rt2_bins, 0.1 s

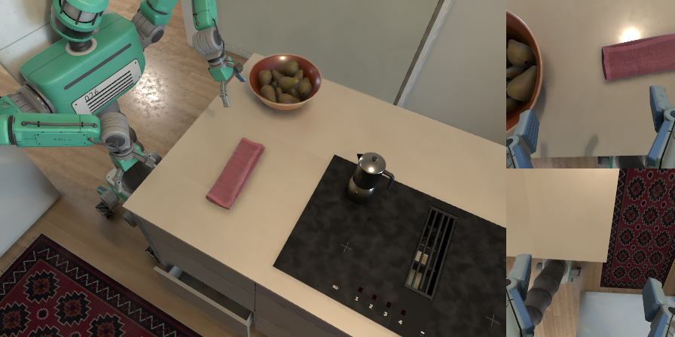R 468 -197 187, 0 0 -100, 0 -100 0, 116. L 500 253 206, 41 11 -91, 26 -96 0, 116. Base. Camera 1145 -467 1166, -34 44 -83, 79 62 0

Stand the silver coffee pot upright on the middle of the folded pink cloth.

0 128 128 128 128 128 128 0 128 128 128 128 128 128 0 120 133 117
